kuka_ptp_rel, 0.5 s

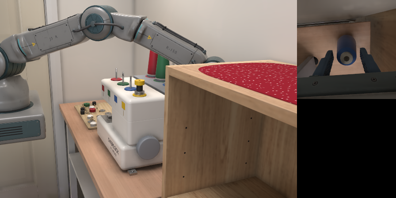R joints 38 64 2 52 2 59 -39, 628 -424 787, 10 -1 -99, 1 -100 1, 53. Torso joints 450. Camera 114 -1116 1160, 38 88 -27, 92 -39 2

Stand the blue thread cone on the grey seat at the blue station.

PTP_REL {A1 0.01, A2 0.05, A3 0.00, A4 -0.15, A5 0.00, A6 0.11, A7 -0.01}
GRIP(28.1)
